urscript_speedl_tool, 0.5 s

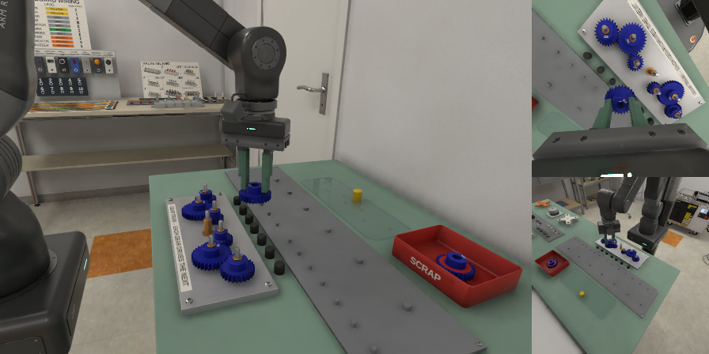R -13 222 549, 0 100 0, -95 0 30, 29. Base. Camera 323, 1 35 93, 100 -3 0

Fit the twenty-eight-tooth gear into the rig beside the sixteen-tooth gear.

speedl(in_tool([0.069, 0.149, 0.020, 0.01, 0.00, -0.02]), a=5)
rq_move(255)
set_base([0.000, 0.000, 0.000])
